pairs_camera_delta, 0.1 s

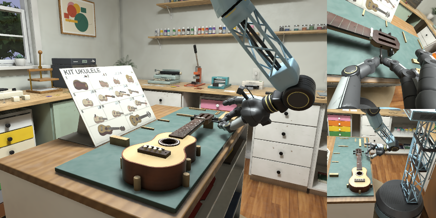R 232 50 870, -60 35 72, 48 -57 67, 3, tips 0 -15 175, 30 95 176, 0 11 178, -30 95 176. Base. Camera 307, 1 -98 -22

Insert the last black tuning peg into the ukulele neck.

position x=-1 y=+0 z=+1 grip=-3 thumb thumb_x=+0 thumb_y=+6 thumb_z=-2 middle middle_x=+0 middle_y=-9 middle_z=-4 ring ring_x=+0 ring_y=+1 ring_z=+0 | base forward=+0 left=+0 turn_left=+0.0
